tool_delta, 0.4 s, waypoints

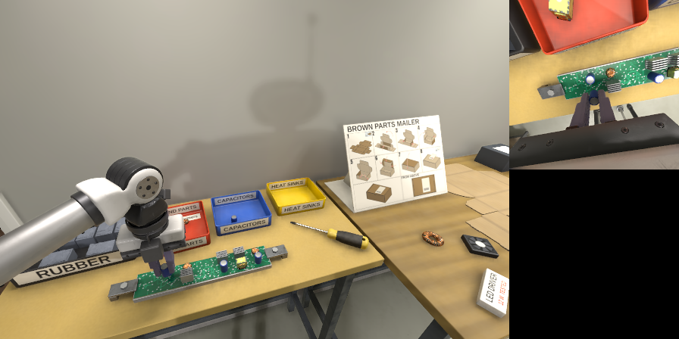R -192 422 301, 0 100 0, 96 0 28, 17. Base. Camera 1339, 0 51 86, 100 0 0

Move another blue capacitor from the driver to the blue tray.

R607606461500500500483 B500500500
